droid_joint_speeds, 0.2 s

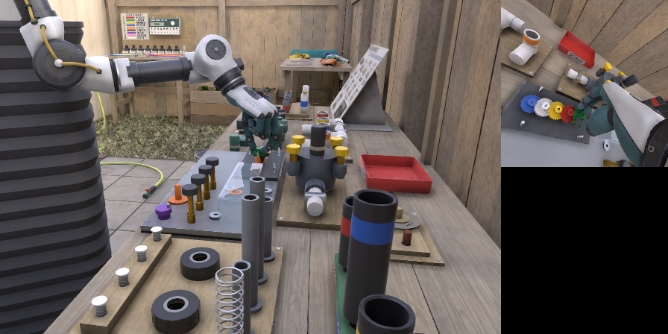R joints 10 13 85 -13 -67 46, 481 -390 74, 0 0 -100, 73 -69 0, 14, tips 15 32 124, 24 61 126, 7 59 125, -10 41 60, -22 41 55. Torso joints 450. Base. Camera 127 -1180 326, 36 87 -33, 92 -39 0

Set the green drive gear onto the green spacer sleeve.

[0.00, -0.01, -0.05, -0.01, 0.05, 0.02, 1.00, 0.000, 0.000, 0.000, 0.000, 0.000, 0.000, 0.000, 0.000, 0.000, 0.000, 0.000, 0.000, 0.000, 0.000, 0.000, 0.000, 0.000, 0.000, 0.00]
